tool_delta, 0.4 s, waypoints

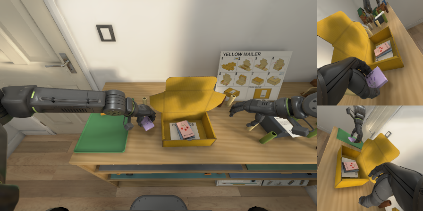R 321 391 269, -11 99 9, -76 -14 64, 55, tips 12 6 104, 17 73 105, 4 73 105, -10 74 102, -23 75 91. L -55 463 303, -1 100 0, -84 -1 -54, 40, tips 12 -13 104, 17 -65 105, 3 -66 105, -10 -66 102, -23 -63 92. Base. Head 0 49. Camera 584, 0 75 66, 100 0 0

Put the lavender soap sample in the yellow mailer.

R500499500500500500501t500500500i500500500m500500500r500500500l500501500 L576357503501501535485t500486498i500508499m500504500r499502500l500500500 B500500500 E500499
